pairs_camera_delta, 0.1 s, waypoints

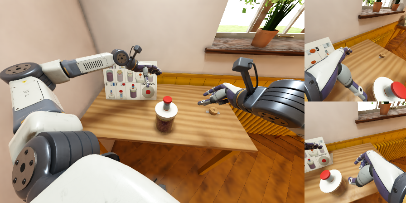R 210 -13 413, -51 27 82, 61 -56 56, 32, tips 15 14 124, 15 79 125, 6 43 74, -10 40 66, -21 39 59. L 17 -125 591, 56 76 32, -47 62 -63, 96, tips 15 31 112, 21 -125 112, 4 -125 113, -12 -126 110, -29 -121 89. Base. Head 36 44. Camera 582, 0 -72 -70

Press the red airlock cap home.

done
